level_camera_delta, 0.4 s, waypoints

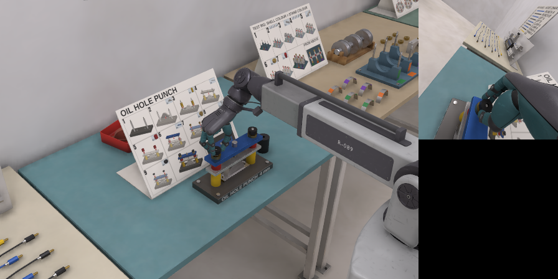R 24 877 1223, 0 100 -1, -89 -1 -45, 22, tips 16 27 122, 24 62 123, 5 65 122, -8 29 64, -17 31 57. Base. Camera 1858, 0 57 82, 100 0 0

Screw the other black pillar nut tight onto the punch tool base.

R498501500500597499485t503524492i498489497m500489495r500500499l501500501 B500500500
